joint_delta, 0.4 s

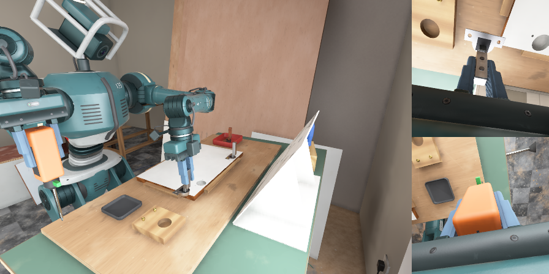R joints 110 76 -76 132 110 -107 59, 313 -290 255, 13 0 -99, 0 -100 0, 42. L joints 86 11 -83 88 79 -93 75, 472 -20 117, 13 -2 -99, 2 100 -2, 17. Torso joints 357. Base. Camera 805 -474 430, -48 82 -32, 86 51 -1

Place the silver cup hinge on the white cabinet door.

R501499501500501499501490 L493674503648503507479484 B500500500
